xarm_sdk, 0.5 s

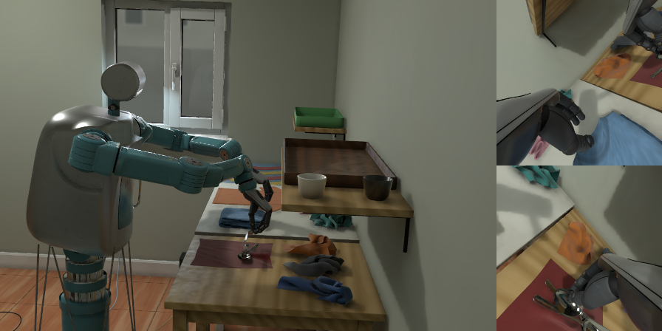R 574 58 71, -20 -12 -97, 96 -21 -18, 0, tips 15 40 124, 21 51 126, 4 51 125. L 576 311 102, 10 -2 -99, -97 22 -11, 31, tips 15 -23 124, 21 -70 126, 4 -70 126. Base. Camera 613 -1930 710, -4 98 -21, 100 4 4
right.set_servo_cartesian([573.6, 57.6, 71.4, -169.7, 8.8, 79.4])
right.set_gripper_position(0)
right.move_thumb(15.4, 39.5, 124.4)
right.move_index(20.9, 50.7, 125.6)
right.move_middle(4.4, 51.0, 125.4)
left.set_servo_cartesian([575.8, 311.0, 102.5, -173.9, 0.0, -102.8])
left.set_gripper_position(277)
left.move_thumb(15.4, -23.5, 124.3)
left.move_index(21.1, -69.8, 125.7)
left.move_middle(4.2, -69.8, 125.5)
base.move(0.0, 0.0, 0.0)

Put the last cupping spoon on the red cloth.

right.set_servo_cartesian([573.8, 58.0, 53.7, -169.7, 8.9, 79.4])
right.move_thumb(17.7, 56.1, 118.4)
right.move_index(19.6, 40.3, 121.1)
right.move_middle(4.0, 45.9, 123.0)
left.set_gripper_position(280)
left.move_thumb(14.7, -23.4, 125.0)
left.move_index(21.1, -69.8, 125.6)
left.move_middle(4.3, -70.4, 125.5)
